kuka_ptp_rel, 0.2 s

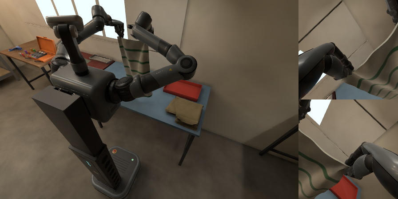R joints 91 81 -54 128 76 -76 63, 544 -118 601, 24 5 -97, 96 17 24, 0, tips 13 37 124, 24 52 125, 6 51 126, -13 47 121. L joints 73 62 -32 123 65 -91 55, 554 92 604, 24 -7 -97, -94 25 -25, 0, tips 12 -39 123, 23 -45 123, 6 -51 127, -13 -48 121. Torso joints 785. Base. Camera -324 -508 965, 66 28 -70, 40 -92 1

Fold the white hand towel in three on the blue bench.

R: PTP_REL {A1 0.12, A2 0.06, A3 0.19, A4 -0.06, A5 0.28, A6 -0.16, A7 -0.13}
R: SET_thumb({thumb_x -0.9, thumb_y -0.9, thumb_z 0.3})
L: PTP_REL {A1 -0.05, A2 -0.01, A3 0.00, A4 0.00, A5 -0.09, A6 -0.04, A7 0.21}
L: GRIP(0.1)
